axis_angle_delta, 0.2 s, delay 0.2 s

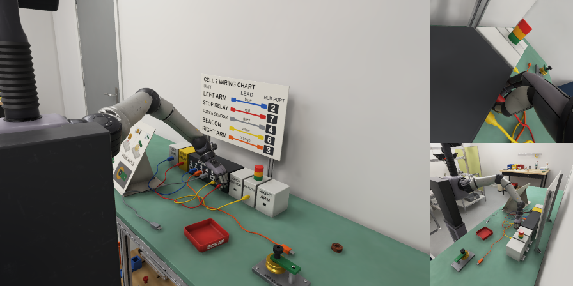R 155 -652 44, 1 -13 -99, -99 -13 1, 20, tips 13 23 104, 17 56 105, 4 55 105, -10 56 102. Base. Camera -658 47 585, 74 -60 -32, -62 -79 4

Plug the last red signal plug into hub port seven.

position: 0.1 0.2 -0.2; rotation: 0.87 -0.40 0.29 1.1; gripper: 2.0; thumb: -0.1 0.0 0.0; index: 0.0 0.0 0.0; middle: 0.0 0.0 0.0; ring: 0.0 0.0 0.0
base: 0.0 0.0 0.0
